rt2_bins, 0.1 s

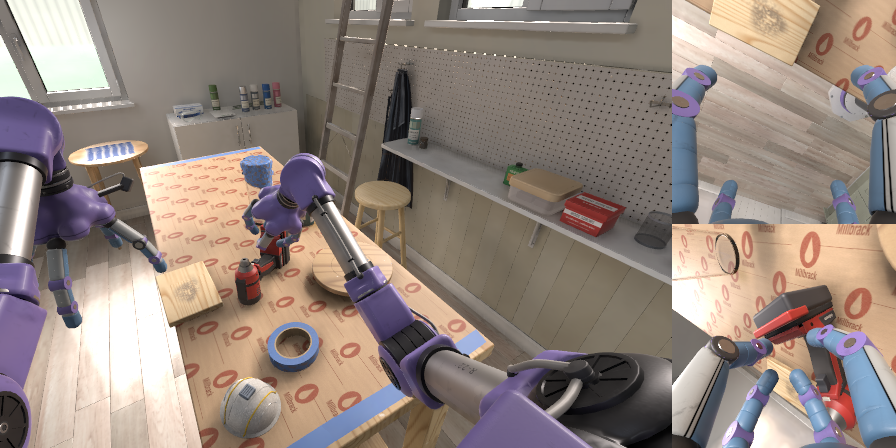R 774 -355 1059, 60 12 -79, -61 72 -34, 36, tips 0 -32 182, 50 2 186, 0 23 179, -24 0 179. L 738 7 1139, 0 0 -100, -42 -91 0, 195, tips 0 110 179, 110 0 179, 0 -110 179, -110 0 179. Camera 90 -55 1551, 66 -52 -54, -62 -78 0

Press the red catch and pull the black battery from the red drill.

0 128 129 132 127 129 128 221 128 131 128 128 128 128 128 126 128 130 128 128 128 128 128 128 128 128 0 128 128 128 128 128 128 128 128 128 128 128 128
